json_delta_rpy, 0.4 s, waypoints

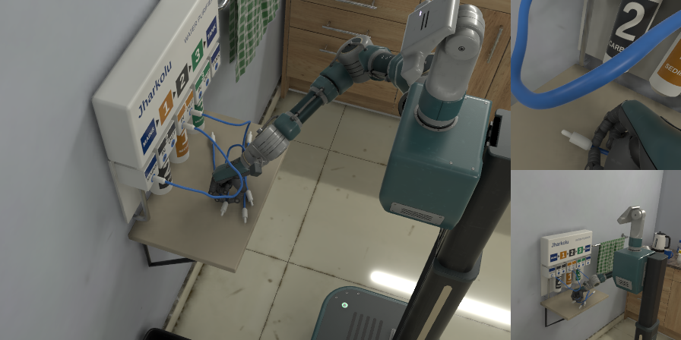R 496 -10 22, -5 37 -93, 99 15 0, 0, tips 18 35 106, 20 50 108, 7 44 69, -10 40 61, -21 39 55. Camera 102 870 1436, 20 -57 -80, -94 -34 1

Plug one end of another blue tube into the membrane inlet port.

{"arm": {"position": {"x": -10.1, "y": -10.6, "z": 7.5}, "rotation": {"roll": 0.3, "pitch": 0.9, "yaw": -1.7}, "thumb": {"thumb_x": 2.0, "thumb_y": 17.0, "thumb_z": -9.1}, "index": {"index_x": 3.4, "index_y": -15.2, "index_z": -12.3}, "middle": {"middle_x": 0.0, "middle_y": 0.1, "middle_z": -4.9}, "ring": {"ring_x": 0.0, "ring_y": 0.5, "ring_z": -3.4}, "little": {"little_x": -0.2, "little_y": 1.1, "little_z": -3.1}}}
